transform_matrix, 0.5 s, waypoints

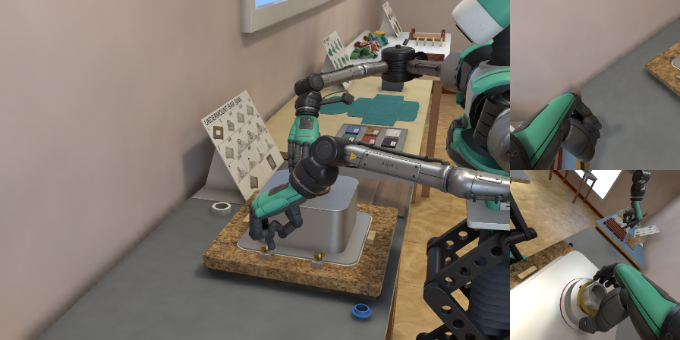R 446 -29 984, -1 1 -100, -15 99 1, 76, tips 15 1 124, 21 93 126, 4 93 125, -13 93 122, -28 94 107. L 421 415 1003, 1 0 -100, -100 -9 -1, 0, tips 22 -44 81, 17 -48 125, 6 -43 75, -10 -40 66, -22 -38 60. Base. Camera 168 1330 1513, 28 -89 -36, -95 -30 0
right matrix: -0.988 -0.152 -0.006 0.446 -0.152 0.988 0.008 -0.029 0.004 0.008 -1.000 0.984; gripper: 0.076; thumb: 0.015 0.001 0.124; index: 0.021 0.093 0.126; middle: 0.004 0.093 0.125; ring: -0.013 0.093 0.122; little: -0.028 0.094 0.107
left matrix: 0.088 -0.996 0.007 0.421 -0.996 -0.088 -0.002 0.415 0.003 -0.007 -1.000 1.003; gripper: 0.000; thumb: 0.022 -0.044 0.081; index: 0.017 -0.048 0.125; middle: 0.006 -0.043 0.075; ring: -0.010 -0.040 0.066; little: -0.022 -0.038 0.060
base: 0.000 0.000 0.000

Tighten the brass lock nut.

right matrix: -0.988 -0.152 0.000 0.446 -0.152 0.988 0.001 -0.028 0.000 0.001 -1.000 0.984; gripper: 0.054; thumb: 0.015 0.014 0.124; index: 0.021 0.081 0.126; middle: 0.004 0.084 0.126; ring: -0.013 0.081 0.122; little: -0.027 0.082 0.109
left matrix: 0.088 -0.996 0.006 0.421 -0.996 -0.088 -0.002 0.415 0.003 -0.006 -1.000 1.003; thumb: 0.021 -0.044 0.081; middle: 0.006 -0.043 0.074; little: -0.023 -0.038 0.060
